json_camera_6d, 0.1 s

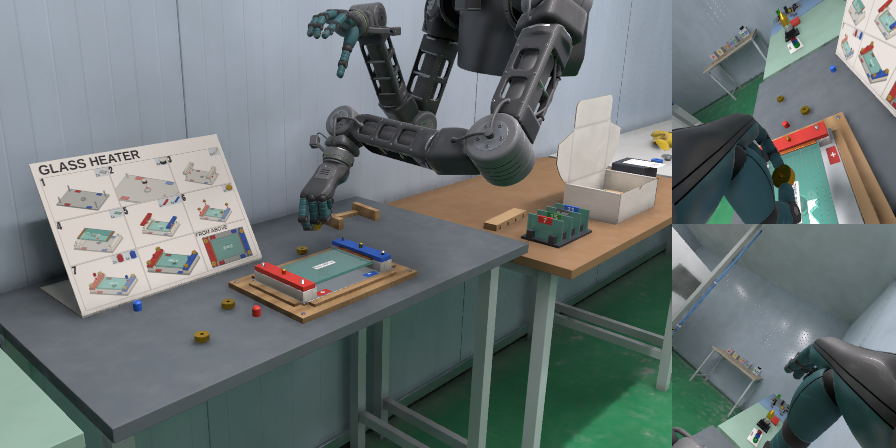R -8 -351 1375, -32 87 -38, -31 -48 -82, 96, tips 15 -12 123, 21 106 124, 4 106 125, -13 107 122. L -40 12 1363, -1 95 31, 49 -27 83, 10, tips 18 -29 106, 18 -64 108, 6 -45 63, -10 -43 56. Base. Camera 546, 0 -95 -31
{"right": {"position": [-0.008, -0.351, 1.375], "rotation": [0.898, 0.144, -0.416, -0.306, -0.476, -0.825], "gripper": 0.096, "thumb": [0.015, -0.012, 0.123], "index": [0.021, 0.106, 0.124], "middle": [0.004, 0.106, 0.125], "ring": [-0.013, 0.107, 0.122]}, "left": {"position": [-0.040, 0.012, 1.363], "rotation": [-0.870, -0.158, 0.468, 0.493, -0.268, 0.828], "gripper": 0.010, "thumb": [0.018, -0.029, 0.106], "index": [0.018, -0.064, 0.108], "middle": [0.006, -0.045, 0.063], "ring": [-0.010, -0.043, 0.056]}, "base": [0.000, 0.000, 0.000]}

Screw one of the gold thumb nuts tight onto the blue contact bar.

{"right": {"position": [-0.008, -0.351, 1.376], "rotation": [0.898, 0.144, -0.416, -0.306, -0.476, -0.824], "gripper": 0.096, "thumb": [0.015, -0.012, 0.123], "index": [0.021, 0.106, 0.124], "middle": [0.004, 0.106, 0.125], "ring": [-0.013, 0.107, 0.122]}, "left": {"position": [-0.006, -0.001, 1.423], "rotation": [-0.918, -0.119, 0.379, 0.397, -0.286, 0.872], "gripper": 0.000, "thumb": [0.018, -0.034, 0.104], "index": [0.019, -0.056, 0.105], "middle": [0.006, -0.045, 0.063], "ring": [-0.010, -0.043, 0.056]}, "base": [0.000, 0.000, 0.000]}
